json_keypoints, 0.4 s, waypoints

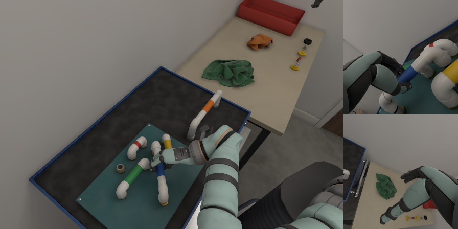R 434 5 403, 0 -1 -100, 100 0 0, 81, tips 13 -10 103, 18 89 104, 3 90 105. L 355 518 70, 11 40 -91, -24 -88 -42, 19, tips 13 -23 104, 18 -54 105, 4 -54 105. Base. Camera 129 637 645, 53 -32 -79, -44 -90 7
{"right": {"points": [434.2, 5.5, 522.7, 383.3, 4.7, 402.9, 483.9, 4.8, 402.5], "thumb": [12.6, -10.3, 103.3], "index": [17.8, 89.0, 104.3], "middle": [3.4, 89.6, 105.3]}, "left": {"points": [341.7, 469.7, 178.7, 350.5, 500.9, 61.5, 359.8, 534.7, 77.6], "thumb": [12.9, -23.2, 104.2], "index": [17.8, -54.3, 104.7], "middle": [3.7, -54.3, 105.2]}, "base": [0.0, 0.0, 0.000]}

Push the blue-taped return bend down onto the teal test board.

{"right": {"points": [433.5, 5.7, 522.8, 382.7, 4.8, 403.0, 483.3, 5.0, 402.7]}, "left": {"points": [341.8, 470.2, 177.8, 351.2, 507.0, 63.4, 357.0, 528.1, 73.1], "thumb": [13.0, -27.2, 103.4], "index": [17.7, -52.1, 104.1], "middle": [3.8, -53.2, 104.2]}, "base": [-0.2, 0.0, 0.000]}
